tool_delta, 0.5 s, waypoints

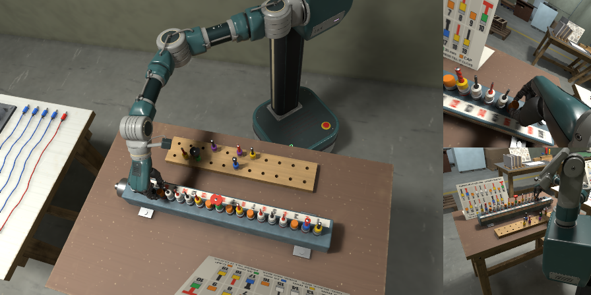R -326 970 387, 22 97 -8, -36 0 -93, 7, tips 16 31 124, 16 61 125, 6 45 63, -10 43 56, -22 42 51. Base. Camera 1874, -12 87 47, 99 13 0

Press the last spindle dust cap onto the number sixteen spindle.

R501500494500500500506t500496500i500504501m500500500r500500500l501499501 B500500500
